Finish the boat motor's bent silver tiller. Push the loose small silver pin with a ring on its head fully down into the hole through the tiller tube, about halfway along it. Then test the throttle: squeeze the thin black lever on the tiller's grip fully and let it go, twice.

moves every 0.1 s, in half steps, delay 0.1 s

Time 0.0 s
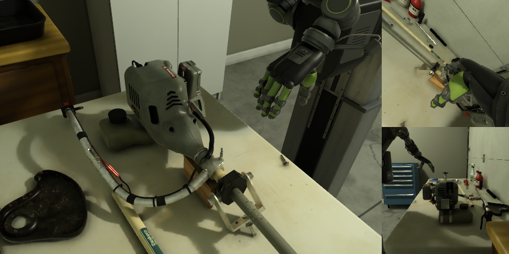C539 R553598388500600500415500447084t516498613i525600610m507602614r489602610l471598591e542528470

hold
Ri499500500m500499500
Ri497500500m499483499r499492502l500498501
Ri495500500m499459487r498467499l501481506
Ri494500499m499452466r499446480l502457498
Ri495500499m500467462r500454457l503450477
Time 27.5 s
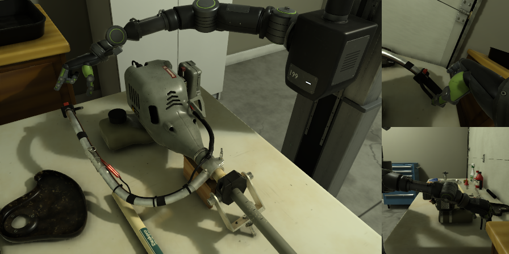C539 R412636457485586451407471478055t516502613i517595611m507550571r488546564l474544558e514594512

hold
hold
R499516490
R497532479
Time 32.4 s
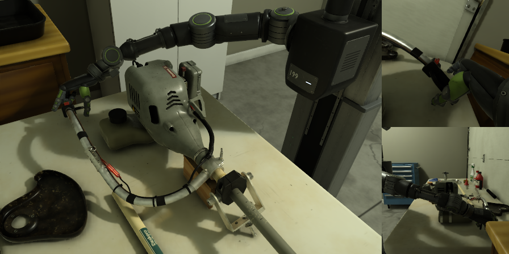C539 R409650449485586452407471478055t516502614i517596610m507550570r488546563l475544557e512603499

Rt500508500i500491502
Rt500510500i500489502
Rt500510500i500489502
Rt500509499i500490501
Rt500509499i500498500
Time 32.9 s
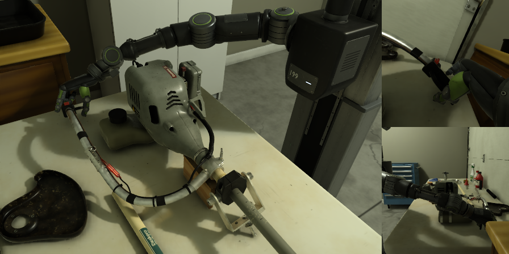C539 R409650449485586452407471478041t516511614i517585613m507550570r488546563l475544557e512603499

Rt500495500i500497500
Rt500501500i500498500
Rt501516498i502484500m500500499r500500499l500500499
Rt502535491i504469495m500500497r500500498l500500498
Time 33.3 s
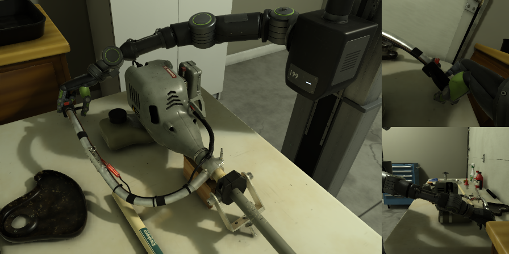C539 R409650449485586452407471479037t517512613i517579613m507550570r488546563l475544557e512603499

Rt505545484i507461488
Rt499501501i499506500m500500502r500500501l500500501
Rt500499501i500496500
Rt502515496i503480495m500500501r500500499l500500501
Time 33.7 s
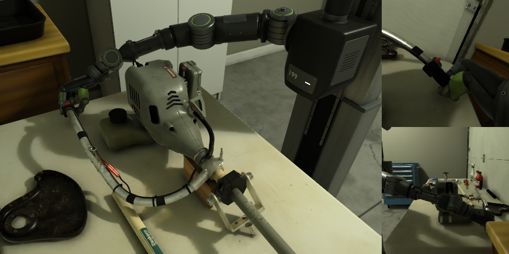C539 R409651448484586451407471479014t517529611i518569613m507550568r488546562l474544556e512603499

Rt505537484i507462486m500500497l500500498
Rt506543479i508457482
Rt506540479i508458480r500500498
Rt506538480m500500497r500500498l500500498
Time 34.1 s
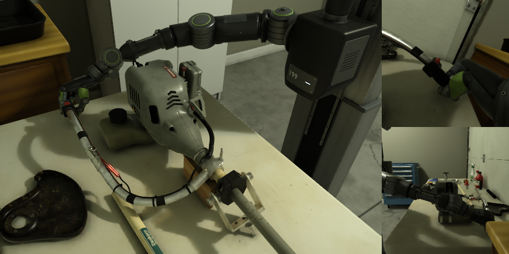C539 R409651449484586451407471479014t516529612i518569613m507550567r488546561l474544555e512603500

Ri508459480r500500498
Rr500500498l500500498
Rm500500497r500500498
Rt505530487i506467488m500500498
Rt501511497i501488498m499500500r500500501
Rt500499500i500501500m500500502l500500501
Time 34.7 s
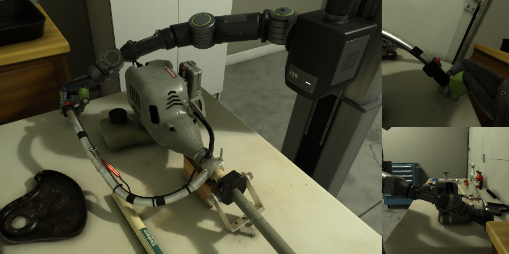C539 R409651449483586451407470480015t516529612i518569613m507550563r488546558l474544553e512603500

hold
Rt500500499i500501500
Ri500501500
Rt501500500i500505500m500500501r500500501l500500501
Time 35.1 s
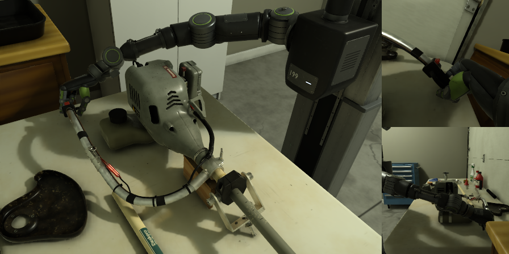C539 R409650449484586451407471479023t515522613i518572613m507550565r488546559l474544554e512603500

Rt501494500i499513499m500500502r500500502
Rt501487501i499519498r500499502l500499502
Rt501482500i499518497m500500502r500500503l500500503
Rt500484499m499500504l500500503
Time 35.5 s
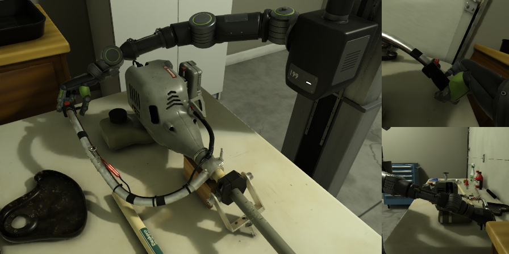C539 R409649449484586451407471479038t517512613i517584613m507550567r488546561l474544555e512602500

Rt500490499i500504499
Rt500501500r500500501
Rt500505501
R504494500t500503501i500504499
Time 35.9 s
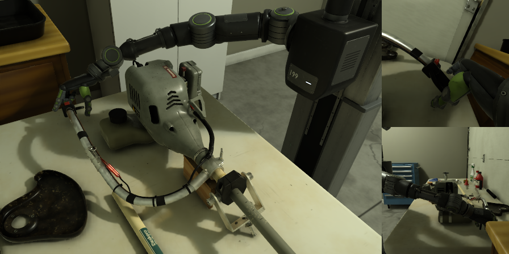C539 R409650449485586451407471479057t517499612i517593611m506550570r488546563l474544558e512603499

R507474511t500499500i500505498
R510450525
R514430535
R515422533t500499500
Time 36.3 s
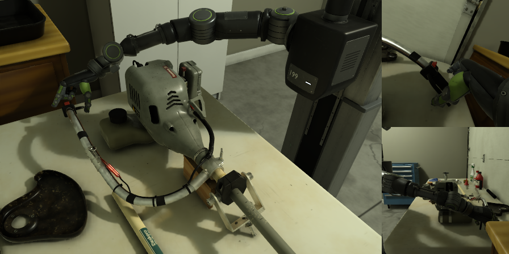C539 R410647450485586452407471479055t517501613i517596610m506550571r488546563l474544558e513599504

R512412526
R511406521
R508418514
R505436510
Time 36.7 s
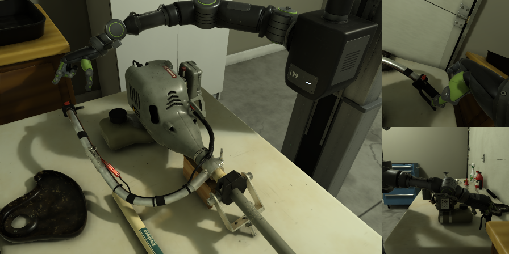C539 R412628457484586451407471479057t516500613i517595611m506550571r488546563l474544558e515590513

R504464505
hold
hold
hold
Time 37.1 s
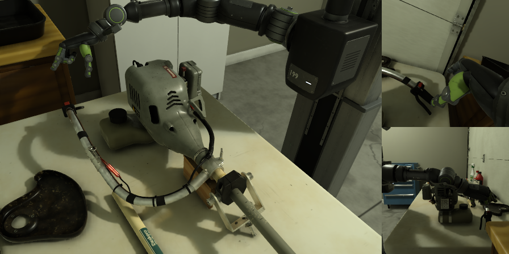C539 R412620459485586452407472479057t516500613i517595611m506550571r488546563l474544558e516587514

hold
hold
R503496499
hold
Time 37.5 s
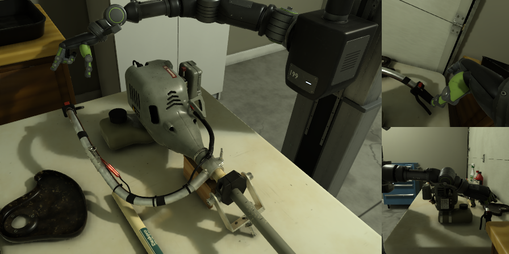C539 R412620459485586452407471479057t516500613i517595611m506550571r488546563l474544558e516587514

hold
hold
hold
hold
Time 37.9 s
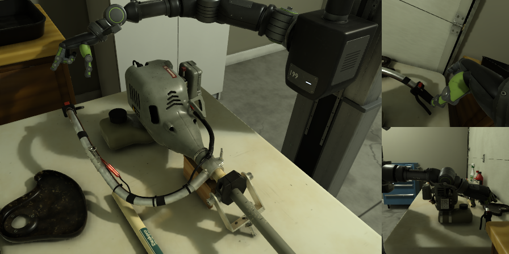C539 R412620459485586452407472478057t516500613i517595611m506550571r488546563l474544558e516587514

done
